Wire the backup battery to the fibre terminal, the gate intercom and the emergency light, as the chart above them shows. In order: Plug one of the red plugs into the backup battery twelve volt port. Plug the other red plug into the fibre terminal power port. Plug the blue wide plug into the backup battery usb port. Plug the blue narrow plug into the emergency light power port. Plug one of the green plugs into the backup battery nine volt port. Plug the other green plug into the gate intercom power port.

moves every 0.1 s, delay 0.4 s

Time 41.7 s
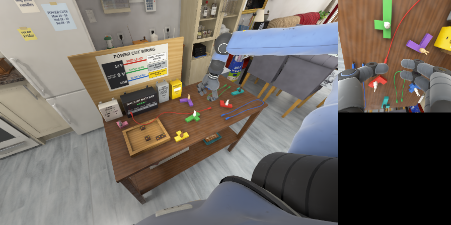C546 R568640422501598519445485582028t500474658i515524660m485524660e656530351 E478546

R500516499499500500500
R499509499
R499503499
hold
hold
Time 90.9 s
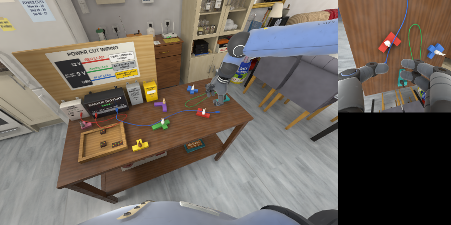C549 R574638399501597522473479594028t500475659i515524660m485524660e660522328 E502548

R504525500496501500500
R500518499498500500500
R499510499
R499504499
hold
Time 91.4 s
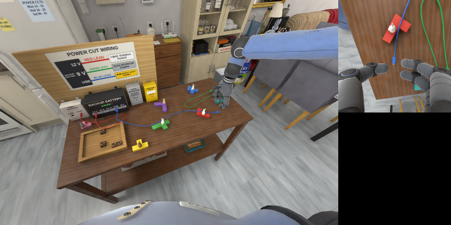C549 R585651401500600501487499599028t500475659i515524660m485524660e660528329 E502548

hold
hold
hold
hold
R498498499
hold
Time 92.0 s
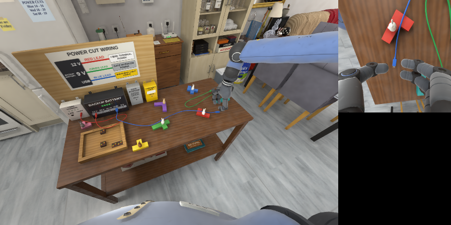C549 R586656401500600500487500599028t500475659i515524660m485524660e659531331 E502548

R498498499
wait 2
R500506499500502500500
R502515499500503500500
R503521499500504499500
R502523500501504499500
R501523500501503500500e498512504
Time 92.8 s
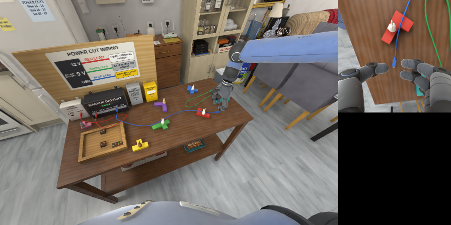C549 R585656401500600500487500599028t500475659i515524660m485524660e659531331 E502548

R501521499e499512503
R499516499500501500500e498512504
R499512498e500510502
R499505499
hold
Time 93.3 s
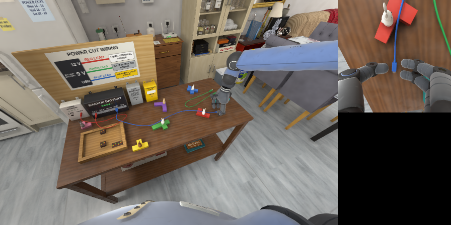C549 R587668401500600500493500600028t500475659i515524660m485524660e659537333 E502548

hold
Rt500504500i500496500m500495500
hold
Rt500504500i500496500
Rt500503500i500496500m500495500
Rt500503500i500496500
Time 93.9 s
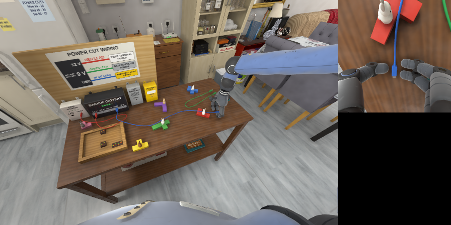C549 R587672401500600500494500600027t500475659i515524660m485524660e658540334 E502548

Rt500503500i500496500m500496500
Rt500503500i500496500m500496500
Rt500504501i500496501m500496501
Ri500496501m500496501
Rt500499500i500496500m500501500
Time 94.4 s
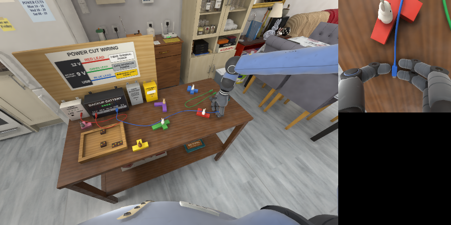C549 R587672401500600500494500600015t500480658i515518659m485517660e658540334 E502548

Ri500495500m500501500
Ri500495500
R499500499
Rt500504499i500499499m500498499
hold
